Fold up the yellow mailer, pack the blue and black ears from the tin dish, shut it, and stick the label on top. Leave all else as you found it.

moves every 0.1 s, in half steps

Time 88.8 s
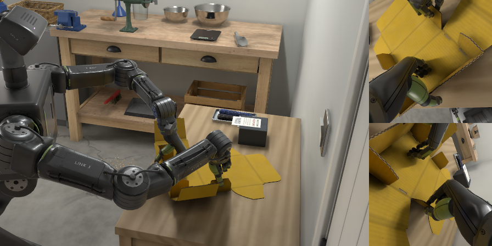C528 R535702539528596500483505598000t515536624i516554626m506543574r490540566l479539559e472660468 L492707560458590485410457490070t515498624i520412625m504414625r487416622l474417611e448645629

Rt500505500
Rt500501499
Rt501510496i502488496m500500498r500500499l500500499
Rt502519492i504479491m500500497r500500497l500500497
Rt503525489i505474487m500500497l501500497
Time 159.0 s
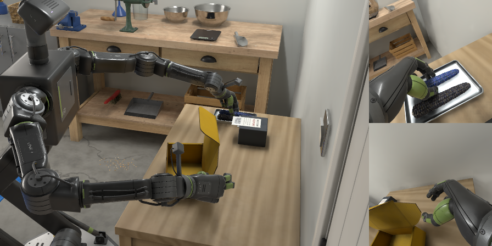C528 R529675505521542588597500476040t515519624i524574625m506574625r491540566l478539559e419657460 L562710679533594490469501405022t515472625i524435626m507435626r490460566l479461559e463651672

Lt500500499i499501499
Lt501491497i499505498m499504498l500500499
Lt501483495i499509497m499507497r500500497l500500497
L496502501t502477493i499511497m499509496l501500497
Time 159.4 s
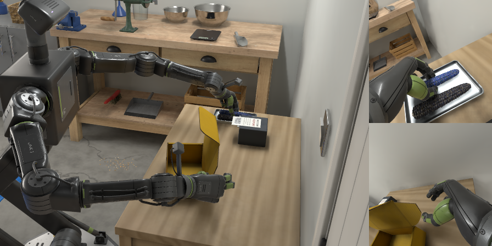C528 R529675506521542588597500476040t515519624i524574625m506574625r491540566l478539559e419657460 L562710679533594490469501405020t515471624i524436625m506436625r490460564l478461558e463651672

L496490501r500500497
L496470501r500500497l501499498e501480506
L498434502t502482495i498509498m500508497l501500498e501462510
L496410503t502485496i498508498m500507498r500500497l500500498
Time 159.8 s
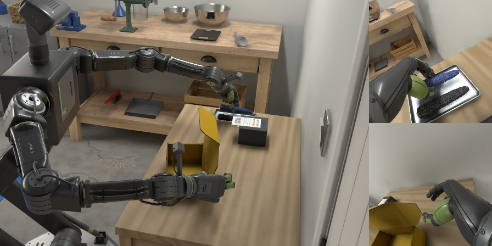C528 R529675506521542588597500476040t515519624i524574625m506574625r491540566l478539559e419657460 L562701679533594490469500405019t515470624i524436626m507436625r490460561l479460555e463647673

L496432501m499507497r500500497l500500498
L496472501t502482495i499510497m499509497l500500498
Lt503480494i499511497m499510496r500499497l500499498
Lt503479493i499511496
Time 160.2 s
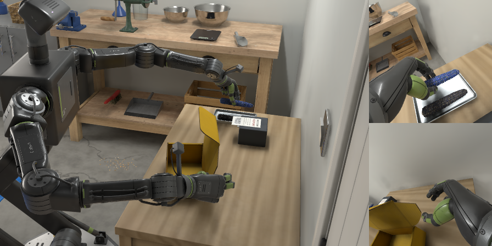C528 R529675506521542588597500476040t515519624i524574625m506574625r491540566l478539559e419657460 L562696679532594490469500405019t515470624i524436626m506436625r490459558l479460552e462643675

L494494499500502500500l500499499
L475472492502512498500r499499499l500499499
L455448482503524493500
L438440477503532493500
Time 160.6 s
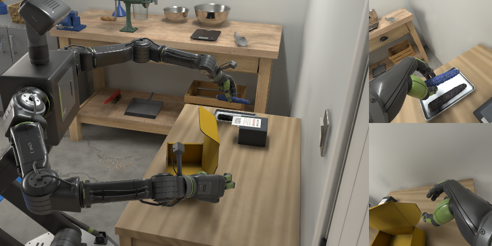C528 R529675506521542588597500476040t515519624i524574625m506574625r491540566l478539559e419657460 L556689676534593488458503409019t515470624i524436625m506436625r490458556l478459551e458640684

L425446458505540493500r500498499
L416456437505546491500e437482570
L415474419505548491500e442490557
L416490409505548493500e453496541
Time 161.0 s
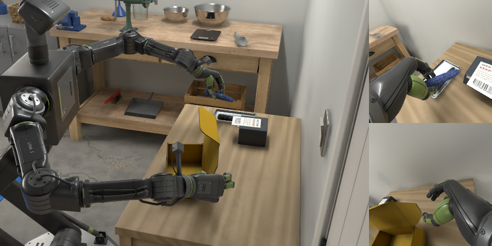C528 R529675506521542588597500476040t515519624i524574625m506574625r491540566l478539559e419657460 L539681662534592480432510427019t515470624i524436625m506436625r490457556l478459551e444637699

L416498407507546493500e464502530
L418498407505546493500e466502527
L418498407505546491500e471504522
L418496409505546491500e480506515
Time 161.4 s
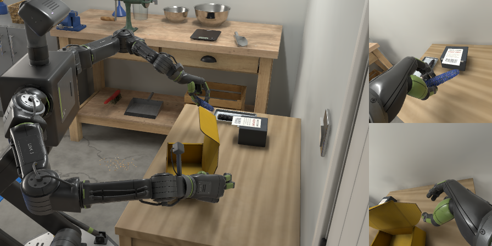C528 R529675506521542588597500477040t515519624i524574625m506574625r491540566l478539559e419658460 L521681642532591473413518454019t515470624i524436625m506436625r490457556l478459551e437637705

L418496407505546493500e487504510
L418496409505546493500e493502505
L418502409507546493500e500502500
L422498408507546491500e511500490
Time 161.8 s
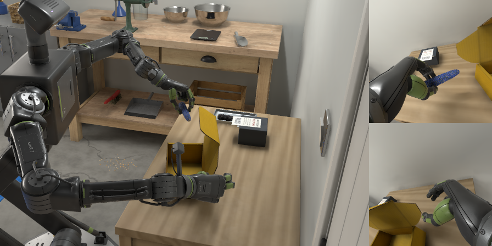C528 R529675506521542588597500476040t515519624i524574625m506574625r491540566l478539559e419657460 L503681622527591467404524486019t515470624i524436625m506436625r490457556l478459551e436638706

L431496401505544491500e527500480
L444498395503536493500e551500460
L471502387502520498500e581502430
L495502380500508500500e597504403
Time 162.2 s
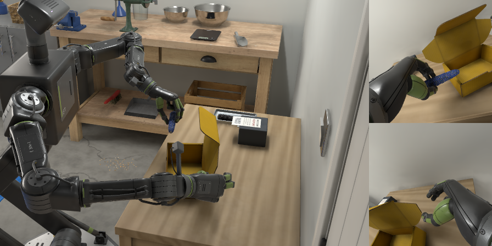C528 R529675506521542588597500476040t515519624i524574625m506574625r491540566l478539559e419657460 L494681599523590464404528508019t515470624i524436625m506436625r490457556l478459551e446638697

L508504378e593508391
L513502379e581508379
L513504381e567506379
L513506385e553506381
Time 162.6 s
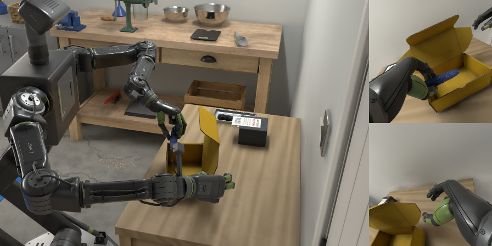C528 R529675505521542588597500476040t515519624i524574625m506574625r491540566l478539559e419657460 L497683572523590464404528508019t515470624i524436625m506436625r490457556l478459551e464639672

L525526397e537520392
L539550420e522538416
L554576456e509550450
L557590490e499556480
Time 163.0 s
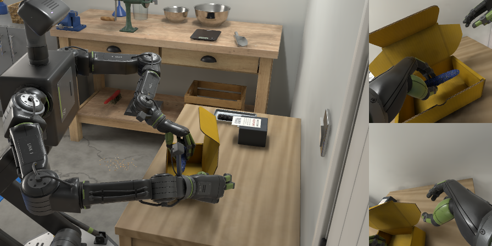C528 R529675505521542588597500476040t515519624i524574625m506574625r491540566l478539559e419657460 L506695557523591464404527508019t515470624i524436625m506436625r490457556l478459551e469646654

L539584506e495550495
L517566508e495538495
L505544505
L501528504
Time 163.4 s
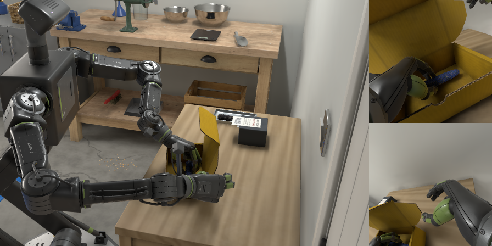C528 R529675506521542588597500476040t515519624i524574625m506574625r491540566l478539559e419657460 L510708558523590464404528508019t515470624i524436625m506436625r490457556l478459551e468654652

L498514502
hold
hold
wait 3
L501496504
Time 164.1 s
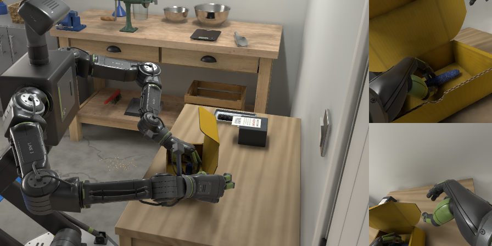C528 R529675505521542588597500476040t515519624i524574625m506574625r491540566l478539559e419657460 L510710558523590464404528508019t515470624i524436625m506436625r490457556l478459551e468656652

hold
hold
Lt503480494
L498498502t502490498i499505499m500505499
L498496502t500501500i500499500m500499500
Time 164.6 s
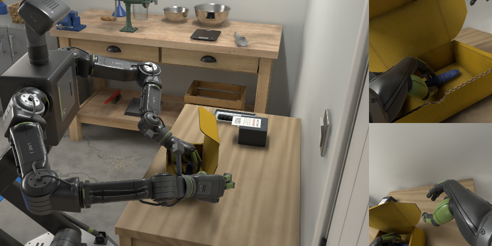C528 R529675506521542588597500476040t515519624i524574625m506574625r491540566l478539559e419657460 L510710558523590464404528508020t515471625i524436626m506436626r490457556l478459551e468656653

L494474503t500502500i500497500m500497500
L490450501t500504500i500496500m500495500
L480440501i500496500m500496500e506462501
L470444502r500501502l500501502
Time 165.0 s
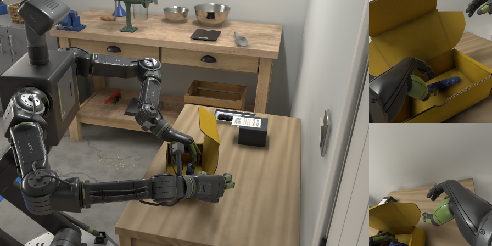C528 R529675506521542588597500476040t515519624i524574625m506574625r491540566l478539559e419657460 L508700558523590464404528508028t515475625i524432626m506431626r490457556l478459551e469651653

L466444501r500502506l501503503
L466442505r500501504l501502505
L462426528r500503504l500501503e498454525
L455414555i499500500r500502504l500500502e490446554
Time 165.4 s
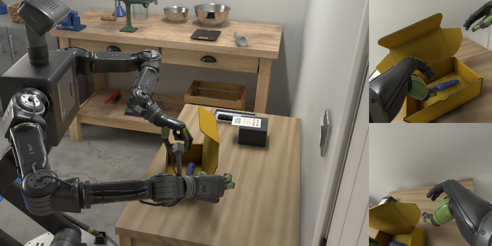C528 R529675505521542588597500476040t515519624i524574625m506574625r491540566l478539559e419658460 L500686562524590464404528508030t515475625i524431626m506431626r490460562l478461556e469644657

Re504498501 L463432590l500500502e474458587
L472460615e458474611
L478482628r500500502l501500502e441488622
L480484628e425490624
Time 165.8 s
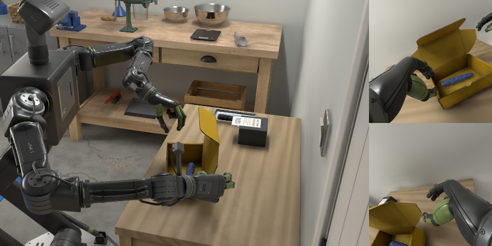C528 R529675506521542588597500476040t515519624i524574625m506574625r491540566l478539559e419657460 L495678586524590464404528508030t515475625i523431626m506431626r490461565l479461558e460637679

L480488628r500499501l500500502e409496624
L486488627500498500500r500499501e397496612
L508490622498488502500l500500501e402496591
L533494616497474507500
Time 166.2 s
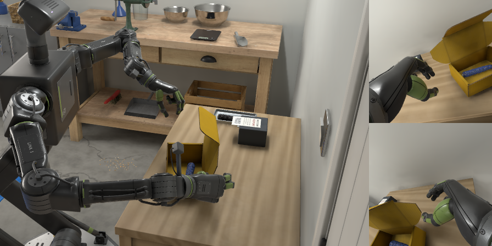C528 R529675506521542588597500476040t515519624i524574625m506574625r491540566l478539559e419657460 L495676612525590464404527502030t515475625i523431626m506431626r490460566l478461559e440636702

L565496602495460509500
L586500589494452511500
L595504581494448511500
L595502581495448509500e527494480
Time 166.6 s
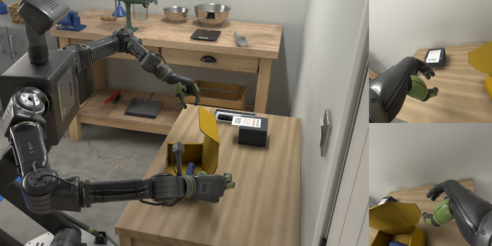C528 R529675506521542588597500476040t515519624i524574625m506574625r491540566l478539559e419657460 L514677631529591470407519467030t515475625i523431626m506431626r490460566l479461560e437637705

L595502581495448509500e533488475
L595500581493446509500
L594502579493446509500
L595502581493446509500
